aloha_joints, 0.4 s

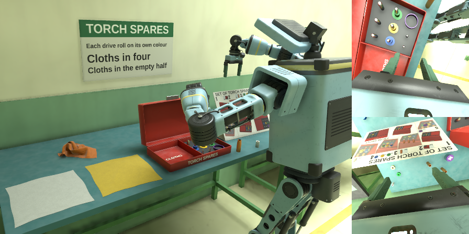R joints 114 11 -91 49 -80 101 -141, 579 -117 358, 1 0 -100, 0 100 0, 110. L joints 19 71 -8 127 -88 93 -43, 307 336 172, -2 -32 -95, -99 -10 5, 55. Torso joints 514. Base. Camera -646 1194 665, 77 -55 -32, -58 -82 4
[0.338, 1.238, -0.139, 2.214, -1.539, 1.623, -0.749, 0.50, 1.994, 0.190, -1.584, 0.860, -1.391, 1.766, -2.457, 1.00, 0.514, 0.000, 0.000, 0.000]

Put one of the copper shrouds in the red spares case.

[0.627, 1.117, -0.421, 2.221, -1.544, 1.632, -0.592, 0.50, 2.000, 0.191, -1.582, 0.862, -1.391, 1.768, -2.455, 1.00, 0.514, 0.000, 0.000, 0.000]
